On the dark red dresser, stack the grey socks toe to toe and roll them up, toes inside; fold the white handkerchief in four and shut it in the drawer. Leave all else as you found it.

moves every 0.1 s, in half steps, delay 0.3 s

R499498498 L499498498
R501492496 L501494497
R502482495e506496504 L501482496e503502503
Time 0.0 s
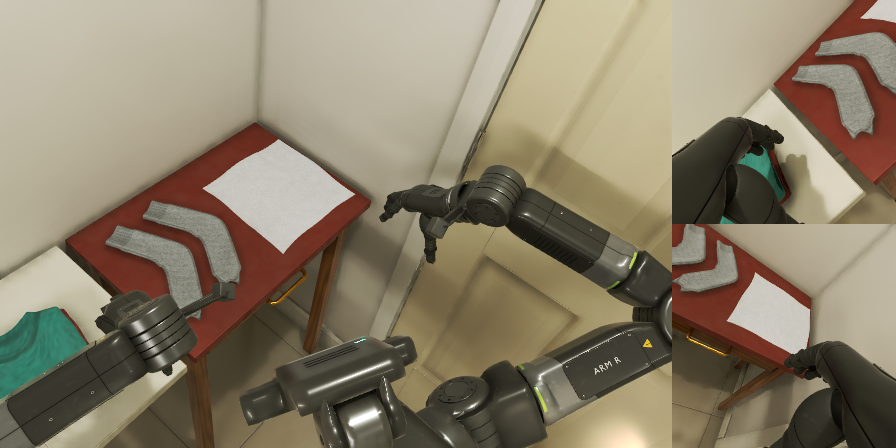C550 R561685403500600500435500576096t515488623i521606624m504606625r487607622l472604602e644646344 L456697349500600500565500424096t515512623i521394624m504394625r487393622l472396602e415661276

R502468495503500501500e509488507 L502466495503500501500e506498500
R502456495e511474513 L502456495e509486497
R502450495e508466516 L502450495e513476495
R501442496e506462517 L499442496e515472495
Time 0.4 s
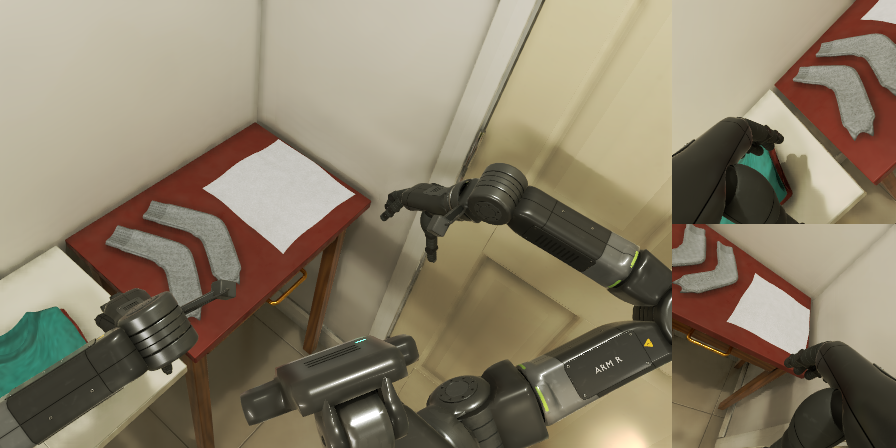C550 R561683403500600500435500576096t515488623i521606624m504606625r487607622l472604602e644646344 L456694349500600500565500424096t515512623i521394624m504394625r487393622l472396602e415661276

R499442498e504462516 L499442498e516468496
R497446499e503464514 L499448498e515468495
R497456499e504468511 L499456498e512468493
R499460496e505470509 L499462498e512470491
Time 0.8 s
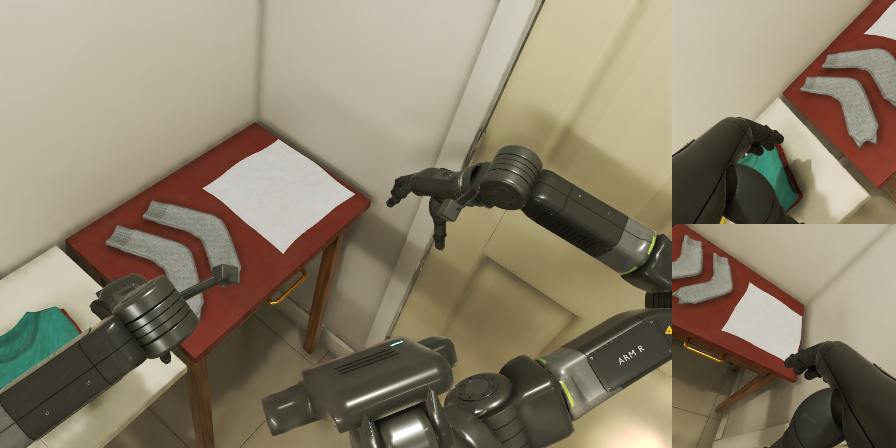C550 R562671403499600501435499576096t515488623i521606624m504606625r487607622l472604602e646638348 L457682348499600501565501424096t515512623i521394624m504394625r487393622l472396602e419655275

R499458498e505470509 L499460498e512470493
R499452498e503468509 L499454498e512468493
R499456498e503468509 L499456496e512468493
R497456497e503466509 L499458498e512466493
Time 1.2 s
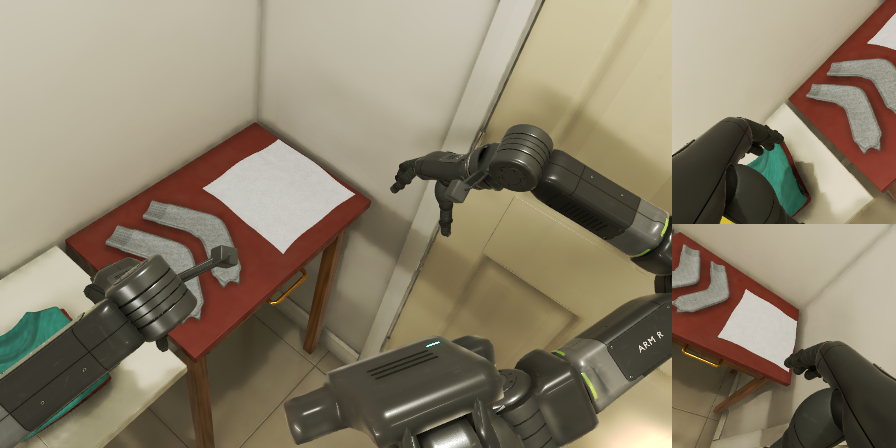C550 R562663403499600501435499576096t515488623i521606624m504606625r487607622l472604602e647633350 L457675348500600500565501424096t515512623i521394624m504394625r487393622l472396602e421650274

R497454499e502464510 L499456498e513466495
R497452499e501464508 L499454498e511466496
R499456498e500466506 L499456498e512468498
R497458499e500468506 L497460499e510470498
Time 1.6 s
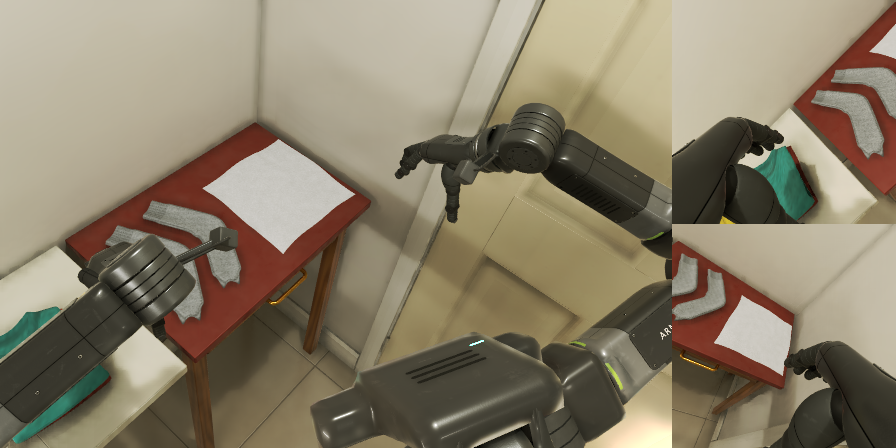C550 R562654403499600501435499576096t515488623i521606624m504606625r487607622l472604602e647626352 L457666348499600500565501424096t515512623i521394624m504394625r487393622l472396602e423643272

R497460499e500468506 L497462499e510474498
R497458499e500464506 L497460499e511476500
R497458499e499460504 L497458499e511476502
R497464499499500498500e499462504 L497464499e511480502
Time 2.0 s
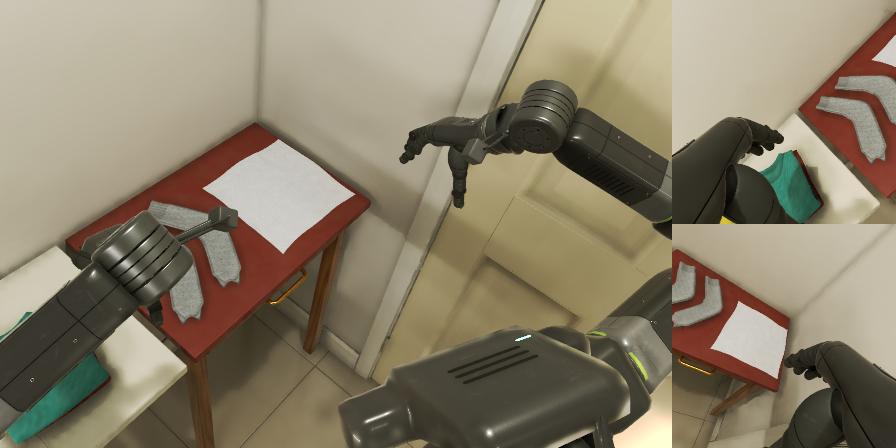C550 R562645403499600501435499576096t515488623i521606624m504606625r487607622l472604602e647617354 L457656349499600501565501424096t515512623i521394624m504394625r487393622l472396602e426635271

R497474499e499472504 L499476498499500498500e510490503
Re501486504 Le508502505
hold
hold
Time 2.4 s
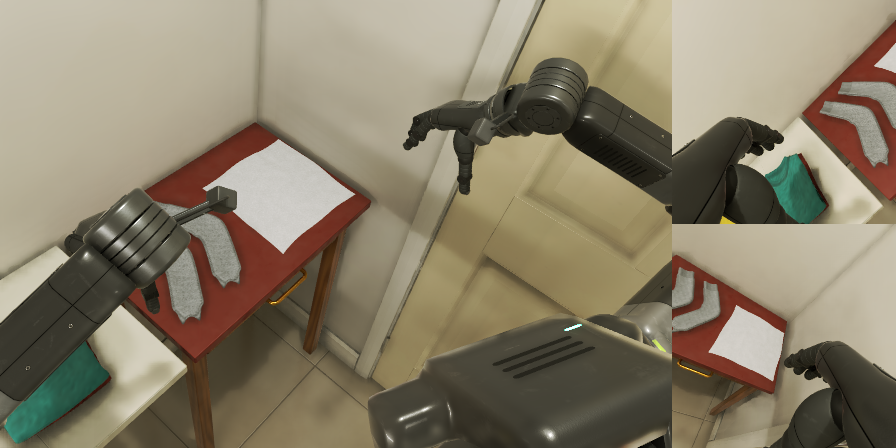C550 R561638403500600500435500576096t515488623i521606624m504606625r487607622l472604602e647610354 L456649349500600500565500424096t515512623i521394624m504394625r487393622l472396602e428632271

hold
hold
R499494498
hold
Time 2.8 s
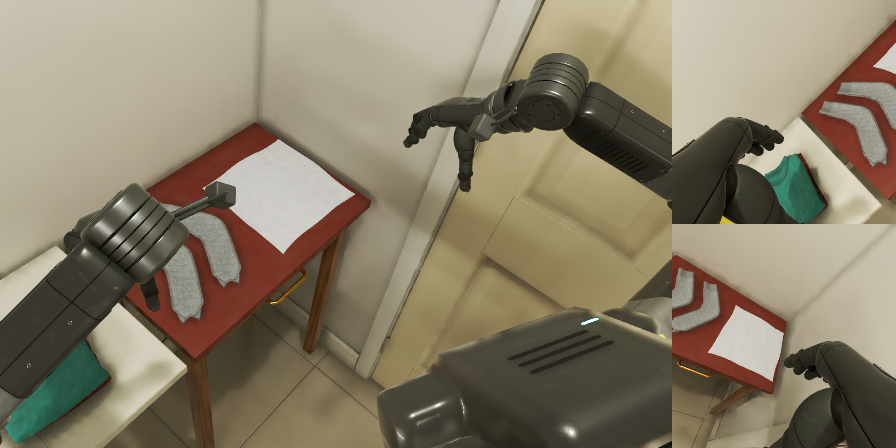C550 R561638403500600500435500576096t515488623i521606624m504606625r487607622l472604602e647609355 L456649349500600500565500424096t515512623i521394624m504394625r487393622l472396602e428633272

R499500498
R497508499498498501500
R496518501497496499500e498526511
R494528502497492499500e495538517 L497498499
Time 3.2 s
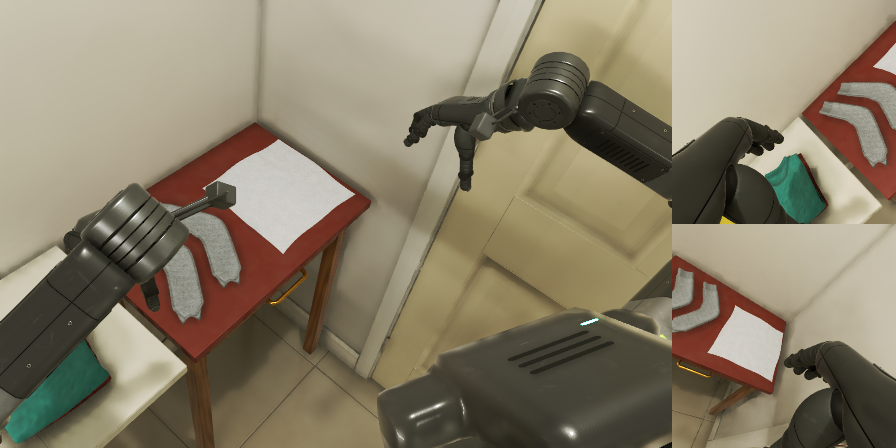C550 R561638403500600500435500576096t515488623i521606624m504606625r487607622l472604602e647609355 L456649349500600500565500424096t515512623i521394624m504394625r487393622l472396602e428633272

R491540503497490499500e494550519
R488550502497488497500e489560523
R484562502496486495500e487570522
R478568497497482497500e481578524 Le504502505
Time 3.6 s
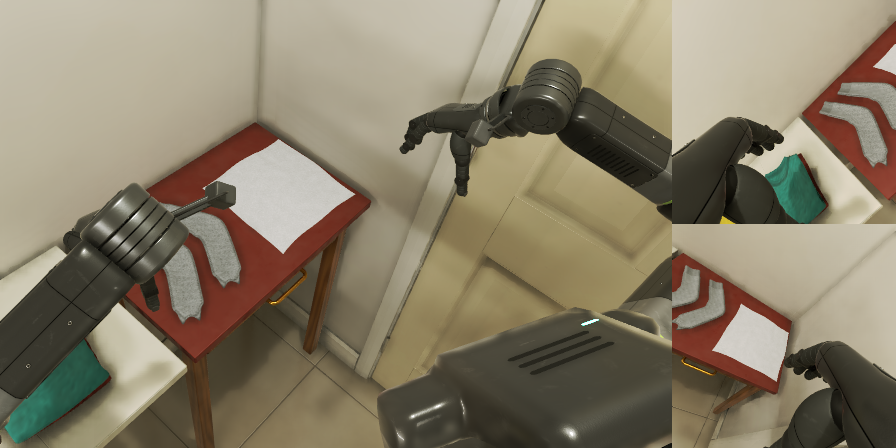C550 R560644404500600498432501573096t515488623i521606624m504606625r487607622l472604602e647616357 L456649349500600500565500424096t515512623i521394624m504394625r487393622l472396602e428632271

R472576493497480497500e478586521
R464584488497478497500e468600522
R458586483497476497500e458600519
R450590473497474497500e452606513
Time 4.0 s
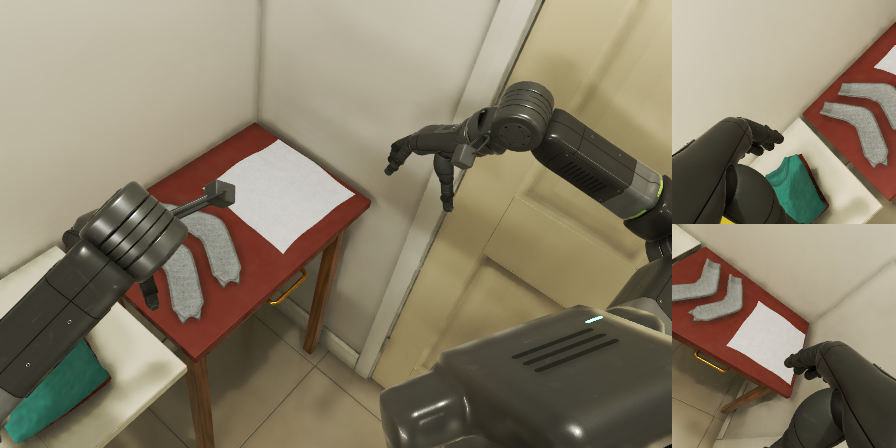C550 R557656404503600496425505566096t515488623i521606624m504606625r487607622l472604602e644627361 L456649349500600500565500424096t515512623i521394624m504394625r487393622l472396602e428632271

R441588466497472497500e445608507
R434588458497472499500e437608502
R429584451497470499500e430608494
R424578443498468501500e424604485
